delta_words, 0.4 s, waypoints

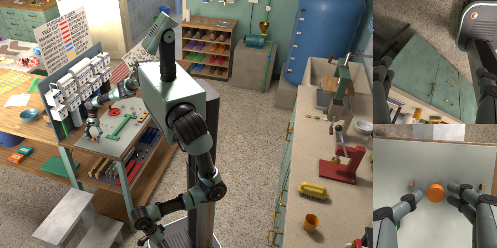R -621 1263 1457, -9 96 -27, -97 -2 23, 38, tips 0 -28 146, 12 27 147, -12 27 147. L -94 1216 672, 40 92 1, -38 16 91, 126, tips 0 75 145, 12 -74 147, -12 -74 147. Base. Camera 1293, -1 62 78, 100 1 0

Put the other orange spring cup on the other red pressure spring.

R right 1 away 1 tipaway 0 close 9t500505500i500495500m500495500 L right 1 B500500500
